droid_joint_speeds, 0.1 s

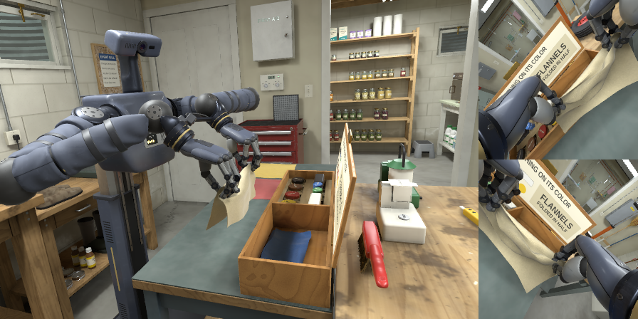R joints 58 67 -44 117 -116 69 -153, 543 -287 196, 15 1 -99, 94 29 15, 0, tips 16 43 121, 23 55 126, 4 59 124, -13 52 122, -28 87 110. L joints 96 5 -89 99 51 -88 83, 525 -106 196, 15 2 -99, -97 19 -14, 0, tips 11 -46 118, 21 -40 122, 5 -62 124, -13 -47 122, -27 -48 110. Torso joints 715. Base. Camera 854 -855 432, -41 88 -25, 91 41 -7

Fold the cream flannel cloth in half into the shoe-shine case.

[-0.19, 0.19, -0.01, 0.22, 0.03, -0.14, 0.10, 1.00, 0.000, 0.000, 0.000, 0.000, 0.000, 0.000, 0.000, 0.000, 0.000, 0.000, 0.000, 0.000, 0.000, 0.000, 0.000, -0.11, 0.03, -0.02, 0.23, -0.04, -0.11, 0.23, 1.00, 0.000, 0.000, 0.000, 0.000, 0.000, 0.000, 0.000, 0.000, 0.000, 0.000, 0.000, 0.000, 0.000, 0.000, 0.000, 0.001, 0.000, 0.000, 0.00]
